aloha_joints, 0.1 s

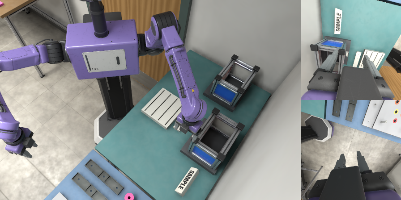R joints 129 55 57 91 -34 -110 -6, 531 -328 297, 0 0 -100, 95 -32 0, 38. L joints 153 2 -12 91 25 -74 -38, 530 330 297, 0 0 -100, -72 -70 0, 80. Torso joints 823. Base. Camera 937 111 1239, -53 8 -84, 13 99 1
[2.672, 0.033, -0.203, 1.584, 0.431, -1.287, -0.672, 0.85, 2.247, 0.963, 1.003, 1.585, -0.586, -1.916, -0.112, 0.40, 0.823, 0.000, 0.000, 0.000]

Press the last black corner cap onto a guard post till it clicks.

done
